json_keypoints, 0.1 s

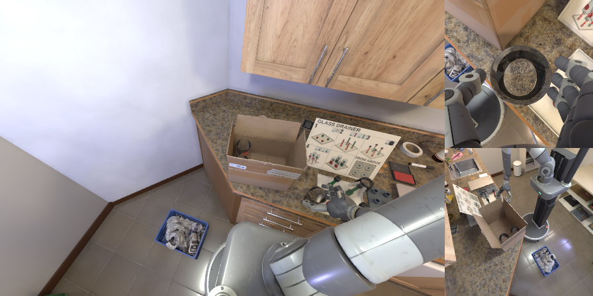R 425 -182 1040, 50 42 -75, 64 -77 -1, 110, tips 0 -68 176, 30 66 178, 0 65 178, -30 65 178. Base. Camera 11 177 1849, 57 17 -81, 29 -96 0
{"arm": {"points": [364.2, -232.5, 1130.6, 383.3, -132.0, 1040.4, 465.8, -231.8, 1039.7], "thumb": [0.0, -67.7, 176.1], "index": [30.3, 65.5, 178.3], "middle": [0.0, 65.1, 178.3], "ring": [-30.3, 65.1, 178.3]}, "base": [0.0, 0.0, 0.000]}

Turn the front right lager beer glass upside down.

{"arm": {"points": [348.6, -245.4, 1093.1, 382.1, -133.4, 1022.8, 465.0, -233.3, 1023.0], "thumb": [0.0, -65.9, 176.1], "index": [30.3, 65.9, 178.2], "middle": [0.0, 64.9, 178.3], "ring": [-30.3, 65.5, 178.3]}}
